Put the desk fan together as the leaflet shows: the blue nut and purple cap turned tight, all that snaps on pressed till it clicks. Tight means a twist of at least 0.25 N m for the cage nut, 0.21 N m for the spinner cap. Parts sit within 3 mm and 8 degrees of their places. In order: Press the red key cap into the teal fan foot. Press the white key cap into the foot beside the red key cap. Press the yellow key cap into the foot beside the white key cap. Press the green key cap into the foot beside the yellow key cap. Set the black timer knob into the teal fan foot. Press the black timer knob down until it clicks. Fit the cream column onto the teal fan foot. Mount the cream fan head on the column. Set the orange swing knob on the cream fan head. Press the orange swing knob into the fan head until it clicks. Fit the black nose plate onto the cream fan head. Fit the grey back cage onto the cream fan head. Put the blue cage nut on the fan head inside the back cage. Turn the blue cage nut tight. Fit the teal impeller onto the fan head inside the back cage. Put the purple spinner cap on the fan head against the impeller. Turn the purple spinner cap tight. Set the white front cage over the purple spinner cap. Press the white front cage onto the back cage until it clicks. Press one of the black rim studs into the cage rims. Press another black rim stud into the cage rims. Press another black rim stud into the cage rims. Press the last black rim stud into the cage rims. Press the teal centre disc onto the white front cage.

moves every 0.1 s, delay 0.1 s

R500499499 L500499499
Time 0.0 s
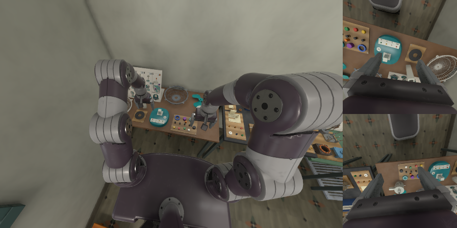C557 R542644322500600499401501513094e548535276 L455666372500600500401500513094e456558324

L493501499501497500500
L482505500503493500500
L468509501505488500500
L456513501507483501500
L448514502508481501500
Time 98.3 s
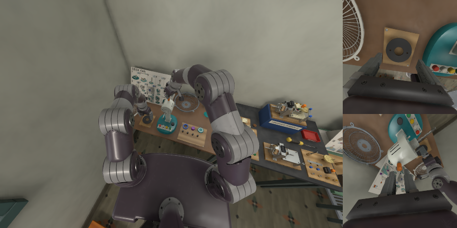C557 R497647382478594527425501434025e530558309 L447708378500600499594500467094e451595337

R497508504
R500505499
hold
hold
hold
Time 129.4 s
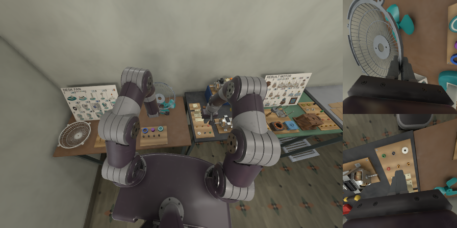C557 R562680349500600500400500498000e557564311 L471675381495572570449558436013e471566325

L510482496503526507500
L510482497505525506500
L511482497507525506500
L511481497508525506500
L510481496509525506500
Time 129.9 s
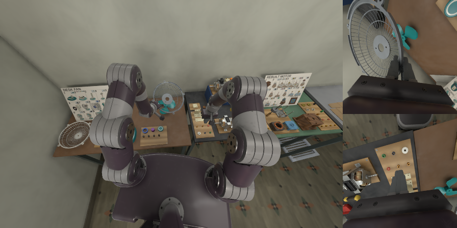C557 R562680349500600500400500498000e557564311 L477667378520568570420553472013e464560321

L510480496511525506500
L510480496512524505500
L511479496513524505500
L511478496514523505500
L510478496516522505500
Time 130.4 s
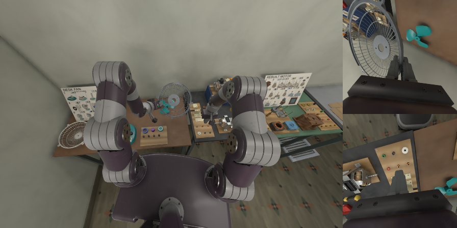C557 R562680349500600500400500498000e557564311 L483657375545559567412544520013e457556318

L510478495517522504500
L511478495517522504500
L511478495518521504500
L511478495519520503500
L510478494519520502500
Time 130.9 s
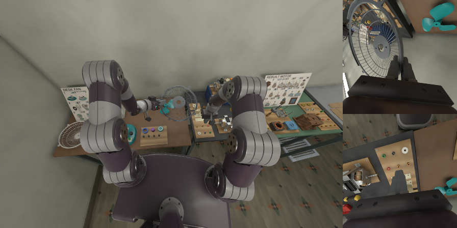C557 R562680349500600500400500498000e557564311 L489647372566546559426524563013e452554316

L511478493519520502500
L511478492520519502500
L511477492520519501500
L511478491519518501500
L510479491518517500500
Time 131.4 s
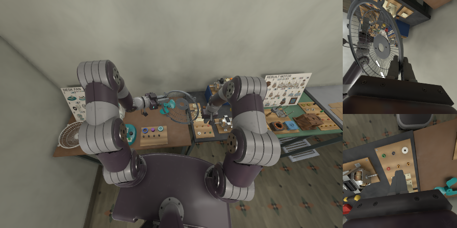C557 R562680349500600500400500498000e557564311 L495636368584531545454494589013e450554316

L509482492516515499500
L507485494512512499500
L505489495508508499500
L503493496505505500500
L502496497503503500500
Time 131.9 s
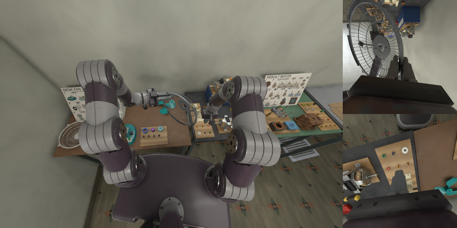C557 R562680349500600500400500498000e557564311 L499628365593522530477470593013e449554316

L501498499501501499500
L500499499
hold
hold
L500499499499500499500 B499501506
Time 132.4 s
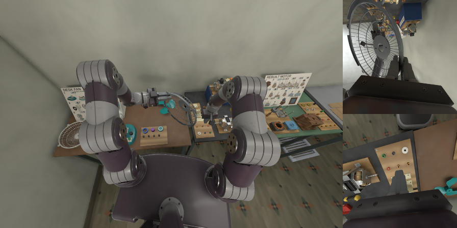C557 R562680349500600500400500498000e557564311 L500627364594521528480468593013e449554316

B498502515
L499499498500500499500 B497504527
B496505538
B495507549
B493508558
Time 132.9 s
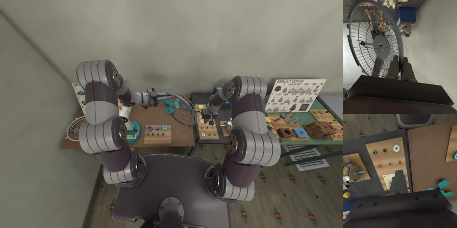C557 R561680349500600500400500498000e558564310 L499627364594521528480468593013e450554317

B492509565
B492509572
B491510577
B491511581
B490511582
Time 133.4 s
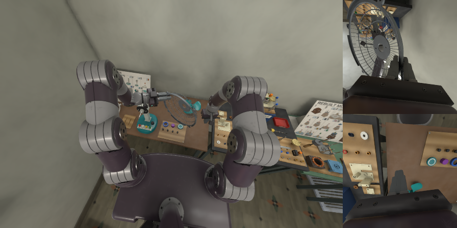C557 R562680348500600500400500498000e560564310 L499627364594521528480469593013e452554318

B490511582
B490511580
L501498498 B492510577
B492509572
B492508566
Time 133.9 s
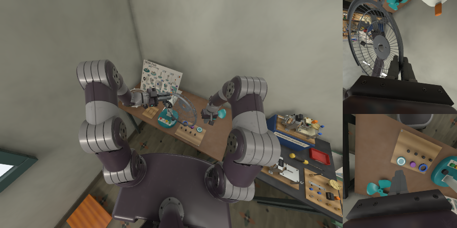C557 R562680349500600500400500498000e560564310 L500627364594521528479468593013e452554318

B493508558
B495507549
B496505538
B497504527
B498502516
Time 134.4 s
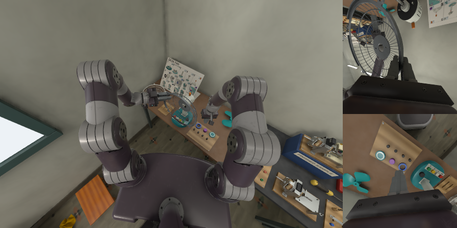C557 R562680349500600500400500498000e559564311 L500627364594521528479469593013e451555317

hold
hold
hold
hold
hold
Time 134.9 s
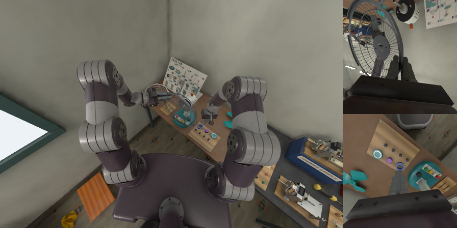C557 R562680349500600500400500498000e557564311 L499627364594521528480469593013e449555316

L497509502499499499500
L496521506498499498500
L493535510497499498500
L491543514497499499500
L490547515499499500500
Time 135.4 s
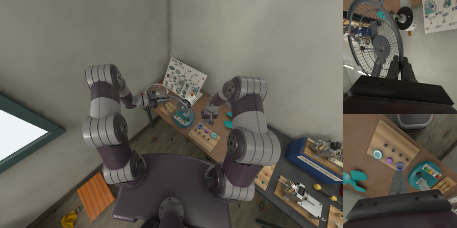C557 R562680349500600500400500498000e557564311 L497638368594520528478471593013e447562323

L490546515500500501500
L492540513501500501500
L494532511502500501500
L496522507502500500500
L497513504502500500500
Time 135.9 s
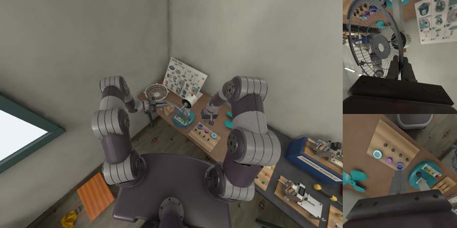C557 R562680348500600500400500498000e557564311 L493659375594521528479469593013e443582334

L499506502
L500501500
hold
hold
hold
L505498508499500499500
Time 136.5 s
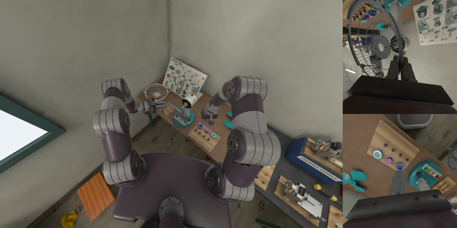C557 R562680349500600500400500498000e557564311 L493662376594521528479468593013e443586335

L511498518
L518499523499499500500
L521499524
L518499519
L513498513
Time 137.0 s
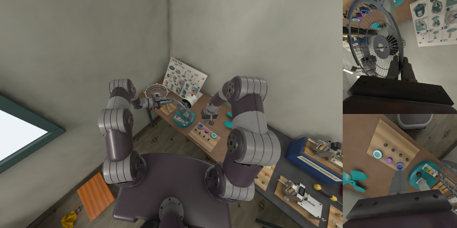C557 R562680348500600500400500498000e557564311 L500662386594521528479469593013e448588338

hold
L502498501
hold
hold
hold
L504498502500501500500
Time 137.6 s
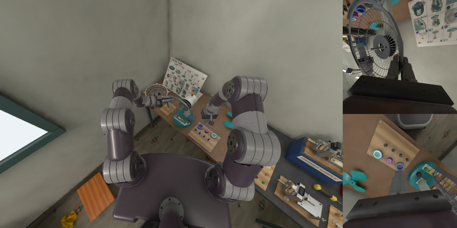C557 R562680348500600500400500498000e557564311 L503662389593521529479469593013e451590339

L508498506500502500500
L509498507
L507499505
L504498503
hold
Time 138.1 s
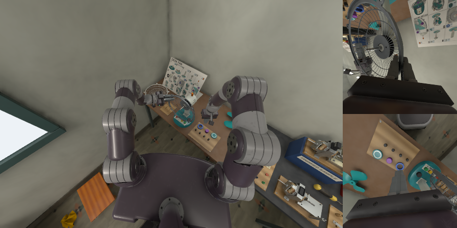C557 R562680348500600500400500498000e557564311 L506662392594521527480469593013e453591339

hold
hold
hold
L502498500501500499500
L503498502
L504498503
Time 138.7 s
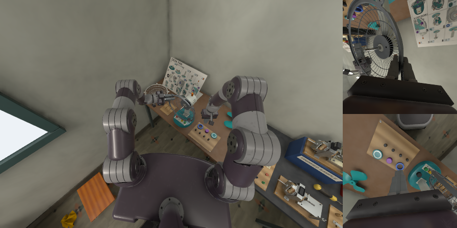C557 R562680348500600500400500498000e557564311 L506662392594521527480468593013e453591340

L503498503
L502498501
hold
hold
hold
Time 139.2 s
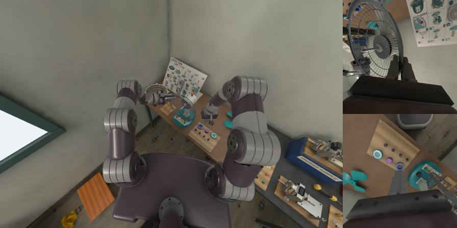C557 R562680348500600500400500498000e557564311 L508661394594521527480468593013e454592340

hold
L502499501
L504499502
hold
L501499500
hold
